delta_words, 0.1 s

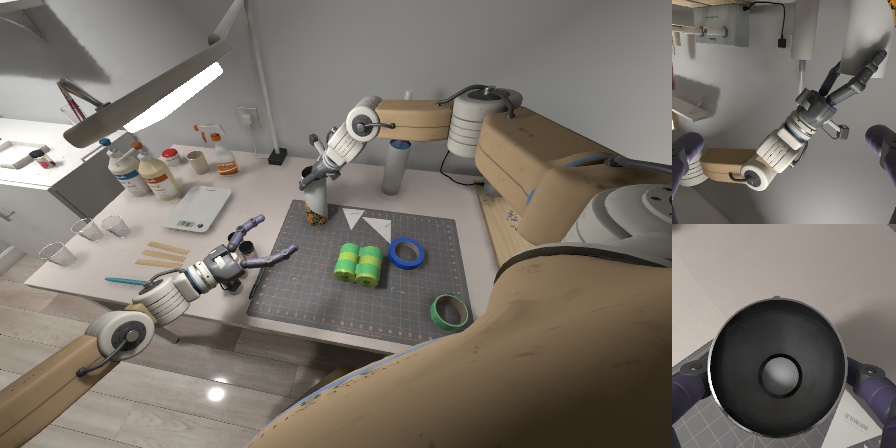R -62 488 587, -38 82 44, 76 0 65, 72, tips 0 -48 145, 0 40 146. L -138 433 336, 73 3 68, -68 11 73, 115, tips 0 66 146, 0 -66 147. Camera 1431, 0 76 64, 100 0 0

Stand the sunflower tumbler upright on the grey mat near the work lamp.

R right 5 up 12 near 6 open 25t500485500i500520500 L right 0 close 1t500500500i500500500
